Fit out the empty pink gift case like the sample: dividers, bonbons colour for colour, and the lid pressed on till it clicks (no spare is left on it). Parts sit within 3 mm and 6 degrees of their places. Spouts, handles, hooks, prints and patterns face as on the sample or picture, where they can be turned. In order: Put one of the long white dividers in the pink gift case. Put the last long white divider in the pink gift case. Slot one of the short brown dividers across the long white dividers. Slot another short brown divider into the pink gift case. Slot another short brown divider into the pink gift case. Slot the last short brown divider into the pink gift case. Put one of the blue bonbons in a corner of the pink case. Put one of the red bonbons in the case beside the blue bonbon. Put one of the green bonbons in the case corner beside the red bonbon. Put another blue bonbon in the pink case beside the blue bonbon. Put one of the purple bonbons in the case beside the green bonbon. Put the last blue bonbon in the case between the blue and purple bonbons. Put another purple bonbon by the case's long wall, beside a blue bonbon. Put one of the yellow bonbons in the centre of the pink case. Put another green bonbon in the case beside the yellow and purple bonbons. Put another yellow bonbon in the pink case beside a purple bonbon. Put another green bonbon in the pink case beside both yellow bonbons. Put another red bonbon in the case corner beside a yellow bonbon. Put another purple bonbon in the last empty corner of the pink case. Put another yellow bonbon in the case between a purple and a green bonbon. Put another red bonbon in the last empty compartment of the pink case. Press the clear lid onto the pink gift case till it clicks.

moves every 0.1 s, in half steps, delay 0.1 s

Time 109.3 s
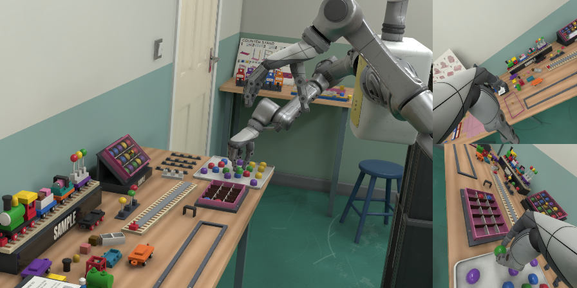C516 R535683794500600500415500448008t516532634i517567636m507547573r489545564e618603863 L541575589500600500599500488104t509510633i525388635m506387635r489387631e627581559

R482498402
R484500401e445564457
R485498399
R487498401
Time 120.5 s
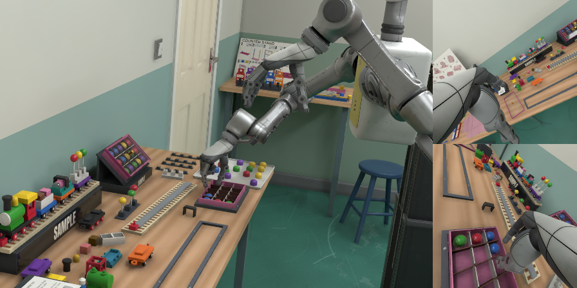C516 R514685762499600500415500447019t515526634i516576636m507547577r489544569e590619845 L540575588501600500599499488104t509510633i525388635m506387635r489387631e627582559

R574504578m500500502
R576508583499502498500m500500502r500500501
R574508581e581456549
R576508580m500500502e580450545
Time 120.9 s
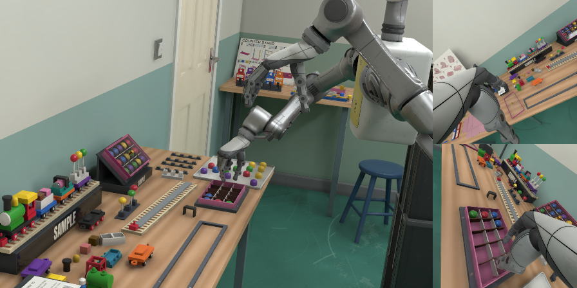C516 R530686779500600499415499448018t515526634i516575635m507547579r489543571e608612857 L541575589500600500599500488104t509510633i525388635m506387635r489387631e627582559

R574508578e578448539
R573508577
R569508572
R554506557
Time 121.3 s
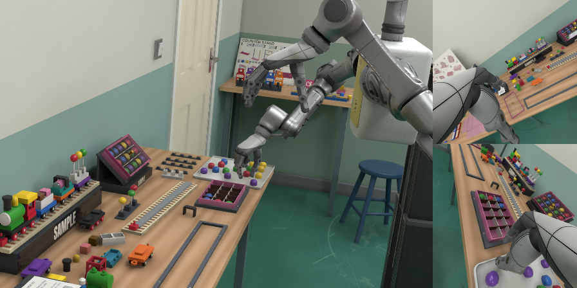C516 R546688796500600499415499448018t515526634i516575635m507547580r489543571e625600864 L541575589501600500599500488104t509510633i525388635m506387635r489387631e627582559

R535504538
R517502520
R505500506
hold
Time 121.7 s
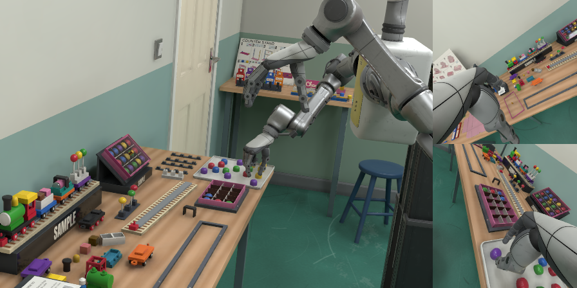C516 R550688802500600499415500448018t515526634i516575635m507547580r489543571e630597866 L540575589501600500599499488104t509510633i525388635m506387635r489387631e627581559

hold
R502512499
R503524500501500502500
R503526500
